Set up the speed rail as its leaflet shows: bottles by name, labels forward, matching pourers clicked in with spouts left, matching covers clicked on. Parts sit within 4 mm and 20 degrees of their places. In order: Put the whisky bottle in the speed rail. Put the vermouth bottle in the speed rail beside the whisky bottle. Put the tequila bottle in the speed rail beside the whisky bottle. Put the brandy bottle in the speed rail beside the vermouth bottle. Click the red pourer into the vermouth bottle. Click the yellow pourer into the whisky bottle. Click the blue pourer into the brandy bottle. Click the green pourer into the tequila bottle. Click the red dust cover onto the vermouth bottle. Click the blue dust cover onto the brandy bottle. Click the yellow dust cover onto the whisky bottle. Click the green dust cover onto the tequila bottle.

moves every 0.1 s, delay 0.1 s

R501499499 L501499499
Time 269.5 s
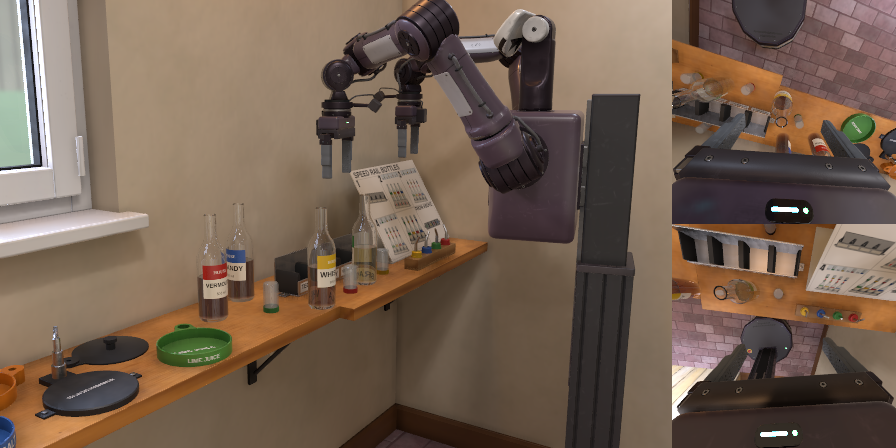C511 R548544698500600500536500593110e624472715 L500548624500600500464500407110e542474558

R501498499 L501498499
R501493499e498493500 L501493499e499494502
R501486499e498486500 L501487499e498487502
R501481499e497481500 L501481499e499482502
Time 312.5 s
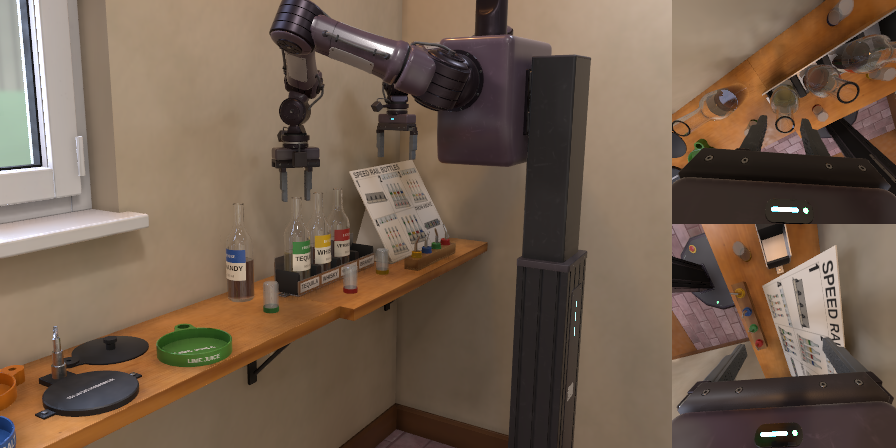C511 R545551754500600500427500568110e618466753 L474563659500600500597500526048e483466589

L477478482500521499500e507487489
L467489478500522499500e505492491
L459499477500525500500e501499494
L454507477500527500500e495509497
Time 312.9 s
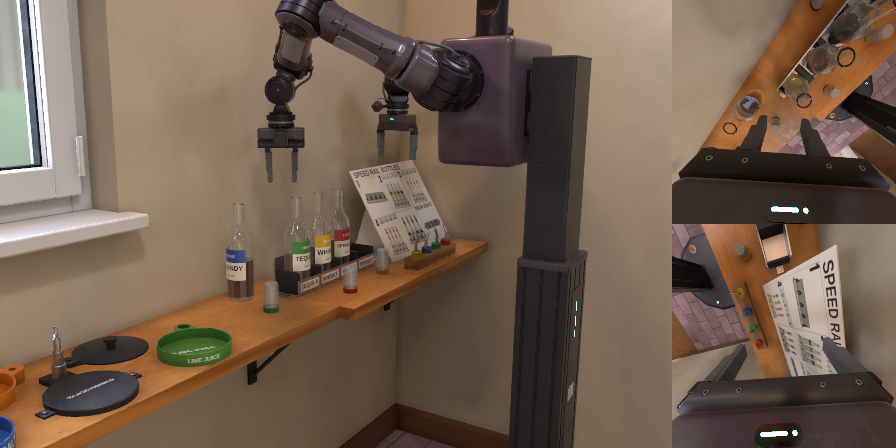C511 R545551754500600500427500568110e618466753 L462555651500600500600500492048e486462583

L455511479500527500500e494512501
L462513481500523501500e494513504
L474512487500518501500e494514504
L486513492500513500500e494514505
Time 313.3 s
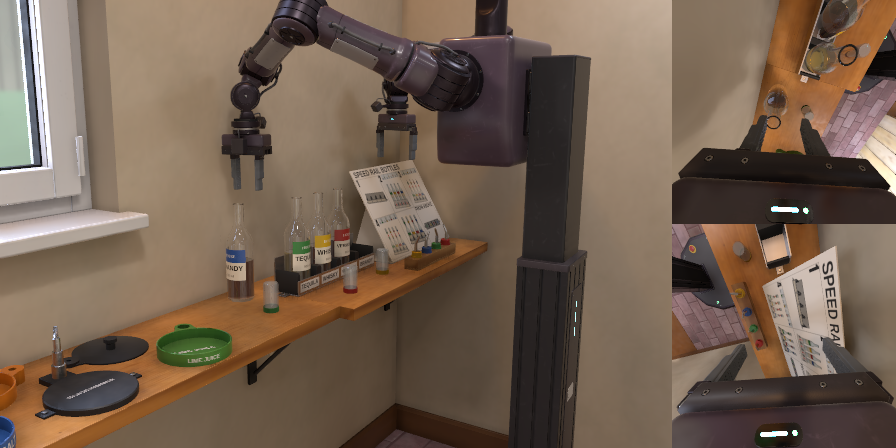C511 R545551754500600500427500568110e618466753 L444561643501600500590500457048e483468583

L495510496500507500500e495511504
L499504499500502501500
hold
hold
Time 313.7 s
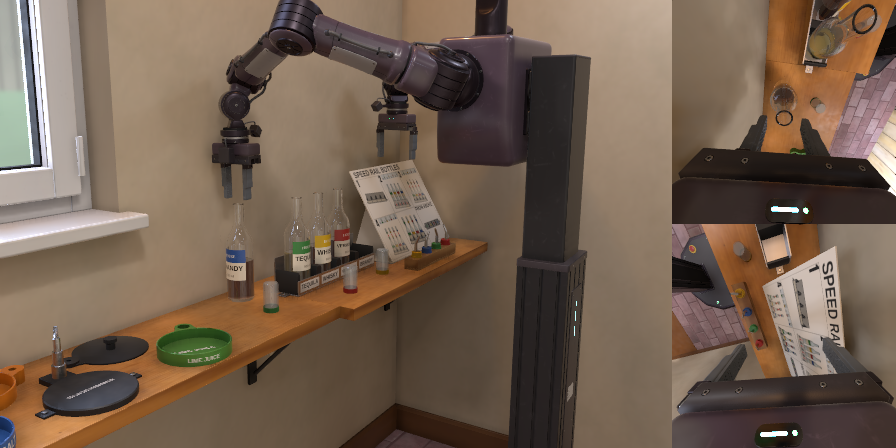C511 R545551754500600500427500568110e618466753 L441564642500600500586500448048e482470583

hold
L502507498
L503516498
L502524498e494519503
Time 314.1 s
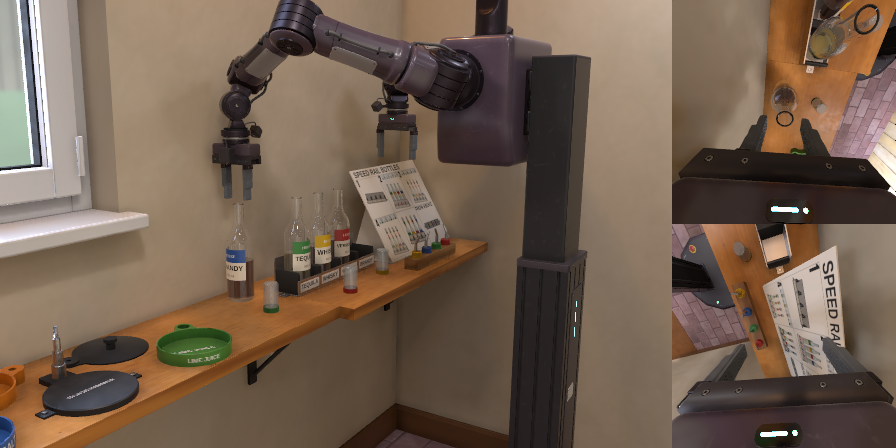C511 R545551754500600500427500568110e618466753 L441566642500600500586500449048e481472583

L501527499e493523504
L501524499e495517506
L501517500e497510506
L501508499e499503505
